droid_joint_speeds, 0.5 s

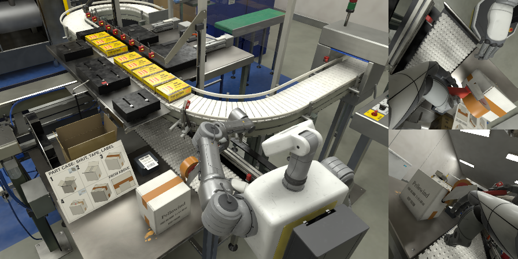R joints 2 36 -55 115 -34 -19 58, 465 -33 144, 46 41 -79, 58 53 62, 59, tips 13 14 134, 25 88 135, 7 89 135, -11 89 132. L joints 96 1 -96 60 91 -100 -13, 626 -40 308, 3 94 -35, -7 35 94, 18, tips 16 -33 133, 25 -67 136, 7 -67 135, -11 -56 129. Torso joints 757. Base. Camera -359 561 1362, 70 -36 -62, -45 -89 1

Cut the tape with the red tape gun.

[0.00, 0.00, 0.01, 0.00, 0.00, 0.01, 0.00, 0.44, 0.000, 0.000, 0.000, 0.000, 0.000, 0.000, 0.000, 0.000, 0.000, 0.000, 0.000, 0.000, 0.03, 0.70, 0.24, 0.97, -0.05, 0.31, 0.37, 0.98, 0.000, 0.000, 0.000, 0.000, 0.000, 0.000, 0.000, 0.000, 0.000, 0.000, 0.000, 0.000, 0.000, 0.000, 0.000, 0.000]
